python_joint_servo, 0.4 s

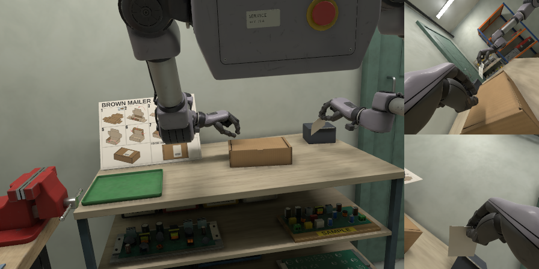R joints 0 36 92 134 -23 -97, 575 -322 1009, 77 35 -53, 48 22 85, 0, tips 15 44 123, 21 53 125, 5 52 124, -12 43 56, -28 41 51. L joints 29 -2 70 74 -80 -82, 579 24 969, 17 -62 -76, -10 76 -64, 3, tips 15 -38 124, 21 -56 125, 5 -56 125, -11 -40 67, -27 -38 60. Torso joints 556. Base. Camera -561 135 1268, 97 2 -25, 0 -100 -8
right.servo_j([0.000, 0.636, 1.613, 2.347, -0.404, -1.685])
right.gripper.move(0.000)
right.move_thumb(0.015, 0.044, 0.123)
right.move_index(0.021, 0.053, 0.125)
right.move_middle(0.005, 0.052, 0.124)
right.move_ring(-0.012, 0.043, 0.056)
right.move_little(-0.028, 0.041, 0.051)
left.servo_j([0.504, -0.028, 1.229, 1.288, -1.404, -1.434])
left.gripper.move(0.003)
left.move_thumb(0.015, -0.038, 0.124)
left.move_index(0.021, -0.056, 0.125)
left.move_middle(0.005, -0.056, 0.125)
left.move_ring(-0.011, -0.040, 0.067)
left.move_little(-0.027, -0.038, 0.060)
torso.move(0.556)
base.move(0.000, 0.000, 0.000)

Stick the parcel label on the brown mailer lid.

right.servo_j([0.003, 0.638, 1.610, 2.347, -0.407, -1.685])
right.move_thumb(0.015, 0.052, 0.120)
right.move_index(0.020, 0.046, 0.122)
right.move_middle(0.005, 0.049, 0.123)
right.move_ring(-0.012, 0.042, 0.056)
left.servo_j([0.506, -0.030, 1.227, 1.287, -1.404, -1.435])
base.move(0.001, -0.002, 0.000)
